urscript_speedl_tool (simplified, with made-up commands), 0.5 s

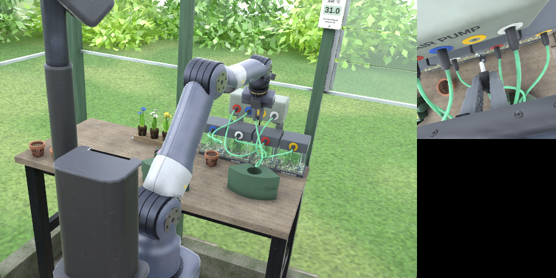R 219 508 1364, 13 93 34, 94 0 -35, 12. Base. Camera 746, 3 41 91, 100 -7 0

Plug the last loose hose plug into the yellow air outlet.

speedl(in_tool([0.042, -0.002, 0.020, -0.01, -0.13, 0.02]), a=5)
rq_move(254)
set_base([0.000, 0.000, 0.000])
